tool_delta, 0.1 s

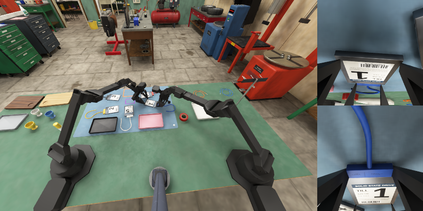R -4 648 586, -48 86 16, -30 1 -95, 45. L -104 642 617, 63 75 -20, 30 0 95, 63. Camera 1466, 0 75 66, 100 0 0

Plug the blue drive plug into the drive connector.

R503498499500501500515 L500500500500500500501
